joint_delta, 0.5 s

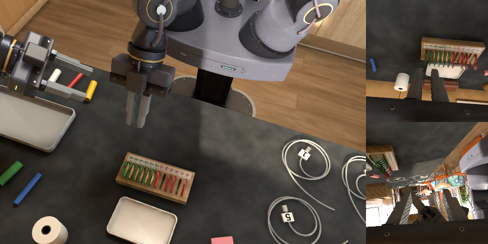R joints 46 54 59 71 -6 90 -92, 493 -200 163, -27 83 -50, -96 -26 10, 50. L joints -59 47 -25 90 -27 38 60, 517 -77 132, 50 1 -87, -4 100 -1, 12. Torso joints 469. Camera 815 85 659, -52 -11 -84, -32 94 7

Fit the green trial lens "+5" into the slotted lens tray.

R499500500499500500500500 L451467487548494510531500
